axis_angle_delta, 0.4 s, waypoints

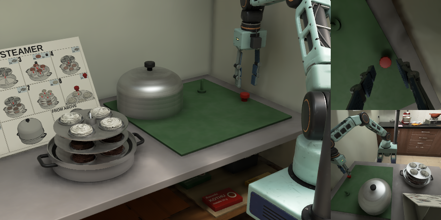R 582 -308 86, 1 0 -100, -26 -97 0, 52. Base. Camera -507 824 636, 75 -54 -40, -58 -81 0

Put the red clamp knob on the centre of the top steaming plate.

position: 0.0 0.1 -4.3; rotation: 0.39 0.92 0.01 0.3
base: 0.0 0.0 0.0
